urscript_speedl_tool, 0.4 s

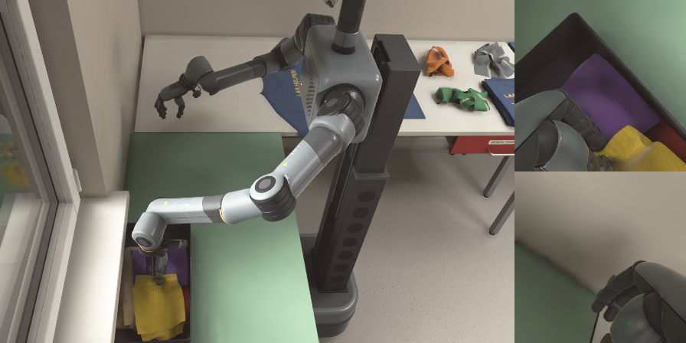R -220 1206 1438, 0 100 0, -100 0 0, 37, tips 17 20 123, 26 73 125, 6 73 124, -15 73 121. L -182 1294 803, 4 87 -49, 7 -49 -87, 0, tips 16 -36 124, 24 -50 125, 6 -49 125, -13 -48 121. Base. Camera 2133, 6 72 70, 100 -8 0

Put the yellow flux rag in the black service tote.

speedl(in_tool([0.000, 0.000, 0.000, 0.00, 0.00, 0.00]), a=5) # right
rq_move(157) # right
set_thumb([0.000, 0.000, 0.000]) # right
set_index([0.000, 0.000, 0.000]) # right
set_middle([0.000, 0.000, 0.000]) # right
set_ring([0.000, 0.000, 0.000]) # right
speedl(in_tool([0.002, -0.001, -0.003, 0.16, 0.00, 0.00]), a=5) # left
rq_move(140) # left
set_thumb([-0.008, 0.129, 0.029]) # left
set_index([0.009, -0.105, 0.017]) # left
set_middle([0.000, -0.080, 0.011]) # left
set_ring([-0.008, -0.071, 0.000]) # left
set_base([0.000, 0.000, 0.000])
